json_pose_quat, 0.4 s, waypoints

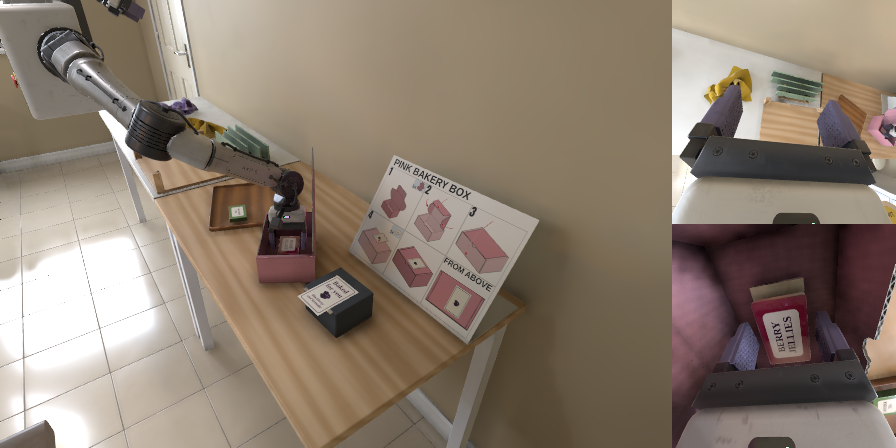R 361 -690 831, -14 -18 -97, -81 58 0, 71. L 358 359 1333, 80 -15 -58, -6 -98 18, 94. Base. Camera -70 -1465 1449, 52 67 -53, 79 -61 0
{"right": {"position": [0.361, -0.690, 0.831], "rotation": [0.103, 0.454, -0.883, 0.051], "gripper": 0.071}, "left": {"position": [0.358, 0.359, 1.333], "rotation": [0.094, 0.889, 0.016, 0.449], "gripper": 0.094}, "base": [0.000, 0.000, 0.000]}

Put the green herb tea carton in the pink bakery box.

{"right": {"position": [0.360, -0.686, 0.893]}}
